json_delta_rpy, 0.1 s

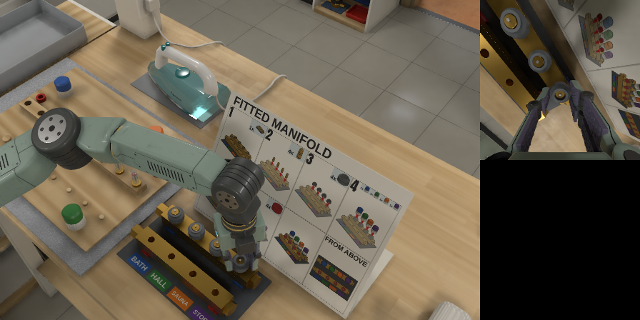R 638 -484 72, 0 0 -100, 84 -54 0, 34. Base. Camera 260 -825 981, 48 43 -76, 65 -76 -1

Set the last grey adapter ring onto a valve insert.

{"arm": {"grip": 0.01}}
